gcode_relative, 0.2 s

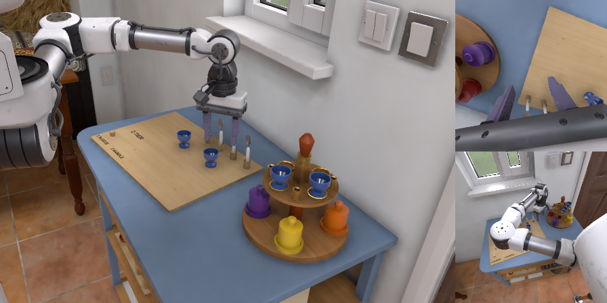R 688 12 162, 0 0 -100, -47 88 0, 57. Base. Camera 96 -630 644, 59 62 -51, 73 -68 3

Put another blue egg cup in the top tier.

G91 G1 X20.5 Y37.2 Z-14.1 A0.1 B-0.4 C0.5 S57.4
